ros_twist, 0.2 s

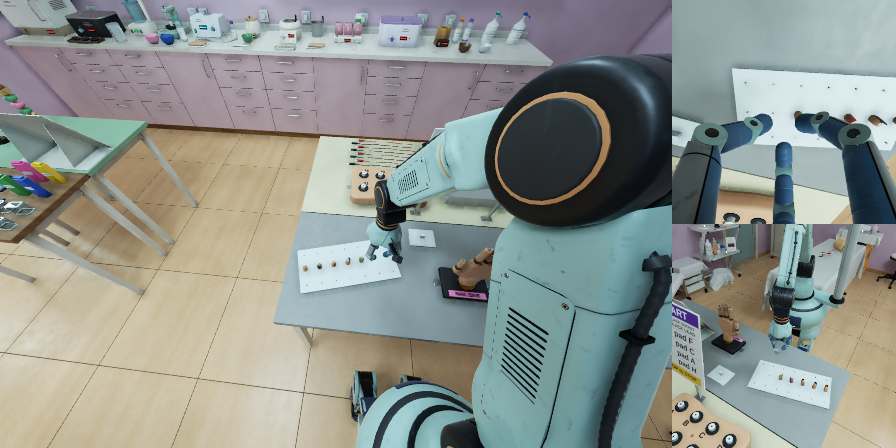R 397 113 151, -2 -1 -100, 21 98 -1, 26, tips 0 -21 147, 18 10 146, -18 10 147. Base. Camera 45 216 763, 59 5 -81, 9 -100 0

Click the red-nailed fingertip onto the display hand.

twist: {linear: {x: 0.013, y: 0.200, z: -0.118}, angular: {x: 0.01, y: -0.02, z: 0.23}}
gripper: {position: 0.026}
thumb: {thumb_x: 0.000, thumb_y: 0.000, thumb_z: 0.000}
index: {index_x: 0.000, index_y: 0.000, index_z: 0.000}
middle: {middle_x: 0.000, middle_y: 0.000, middle_z: 0.000}
cmd_vel: {linear: {x: 0.000, y: 0.000}, angular: {z: 0.00}}
